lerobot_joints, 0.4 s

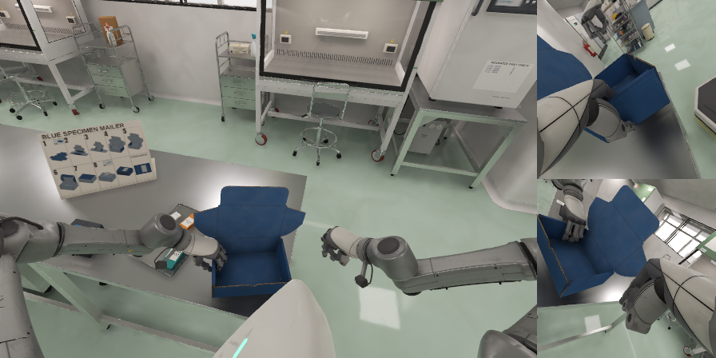R joints 77 87 -117 135 -16 -30 104, 508 -230 203, 22 13 -97, 83 50 26, 0, tips 23 48 87, 19 51 134, 7 47 81, -11 44 72. L joints 82 57 -117 97 -20 25 84, 552 123 108, -1 -7 -100, 0 100 -7, 3, tips 17 -42 133, 25 -61 135, 6 -61 134, -11 -62 130. Torso joints 782. Base. Camera 93 15 894, 74 -11 -66, -12 -99 3
{"right_j1.pos": 77.1, "right_j2.pos": 86.9, "right_j3.pos": -116.7, "right_j4.pos": 135.3, "right_j5.pos": -15.8, "right_j6.pos": -30.3, "right_j7.pos": 104.1, "right_grip.pos": 0, "right_thumb_x.pos": 22.5, "right_thumb_y.pos": 47.9, "right_thumb_z.pos": 86.8, "right_index_x.pos": 19.0, "right_index_y.pos": 50.8, "right_index_z.pos": 134.3, "right_middle_x.pos": 7.1, "right_middle_y.pos": 47.2, "right_middle_z.pos": 80.6, "right_ring_x.pos": -10.9, "right_ring_y.pos": 43.5, "right_ring_z.pos": 71.6, "left_j1.pos": 82.2, "left_j2.pos": 56.8, "left_j3.pos": -117.5, "left_j4.pos": 96.6, "left_j5.pos": -19.7, "left_j6.pos": 24.6, "left_j7.pos": 83.5, "left_grip.pos": 3, "left_thumb_x.pos": 17.3, "left_thumb_y.pos": -42.3, "left_thumb_z.pos": 133.1, "left_index_x.pos": 24.9, "left_index_y.pos": -61.3, "left_index_z.pos": 134.9, "left_middle_x.pos": 6.1, "left_middle_y.pos": -61.5, "left_middle_z.pos": 134.4, "left_ring_x.pos": -10.9, "left_ring_y.pos": -62.5, "left_ring_z.pos": 130.3, "t1.pos": 781.7, "forward.pos": 0.0, "left.pos": 0.0, "turn_left.pos": 0.0}

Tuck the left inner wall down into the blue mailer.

{"right_j1.pos": 77.1, "right_j2.pos": 86.9, "right_j3.pos": -116.7, "right_j4.pos": 135.2, "right_j5.pos": -15.8, "right_j6.pos": -30.2, "right_j7.pos": 104.1, "right_grip.pos": 0, "right_thumb_x.pos": 22.3, "right_thumb_y.pos": 48.3, "right_thumb_z.pos": 87.6, "right_index_x.pos": 18.9, "right_index_y.pos": 51.5, "right_index_z.pos": 134.8, "right_middle_x.pos": 7.4, "right_middle_y.pos": 47.7, "right_middle_z.pos": 80.0, "right_ring_x.pos": -11.0, "right_ring_y.pos": 43.3, "right_ring_z.pos": 72.0, "left_j1.pos": 81.9, "left_j2.pos": 57.0, "left_j3.pos": -117.2, "left_j4.pos": 96.8, "left_j5.pos": -19.8, "left_j6.pos": 24.2, "left_j7.pos": 83.3, "left_grip.pos": 0, "left_thumb_x.pos": 18.4, "left_thumb_y.pos": -77.7, "left_thumb_z.pos": 114.9, "left_index_x.pos": 20.0, "left_index_y.pos": -33.4, "left_index_z.pos": 119.1, "left_middle_x.pos": 5.5, "left_middle_y.pos": -46.6, "left_middle_z.pos": 125.7, "left_ring_x.pos": -10.9, "left_ring_y.pos": -59.1, "left_ring_z.pos": 129.0, "t1.pos": 781.8, "forward.pos": 33.0, "left.pos": 112.9, "turn_left.pos": -11.0}
